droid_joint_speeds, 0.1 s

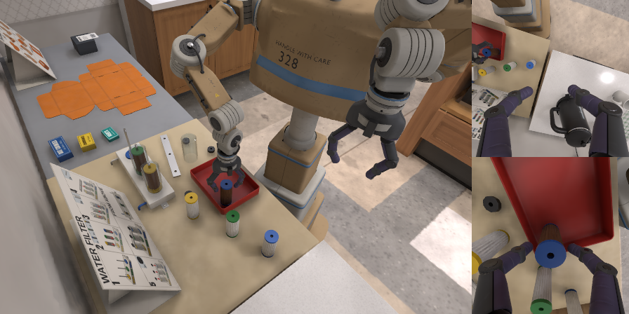R joints 81 3 -115 82 -63 -6 28, 360 -99 89, 0 0 -100, -78 63 0, 53, tips 0 -35 146, 0 35 146. L joints 138 19 -120 86 -84 45 57, 405 239 462, 0 0 -100, -1 100 0, 54, tips 0 35 146, 0 -35 147. Torso joints 631. Base. Camera 871 255 888, -58 -37 -72, -56 82 4

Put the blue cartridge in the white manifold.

[-0.01, 0.01, -0.01, 0.00, 0.01, -0.01, -0.01, 0.57, 0.000, 0.000, 0.000, 0.000, 0.000, 0.000, 0.00, 0.00, 0.00, 0.00, 0.00, 0.00, 0.00, 0.57, 0.000, 0.000, 0.000, 0.000, 0.000, 0.000, 0.000, 0.000, 0.000, 0.00]
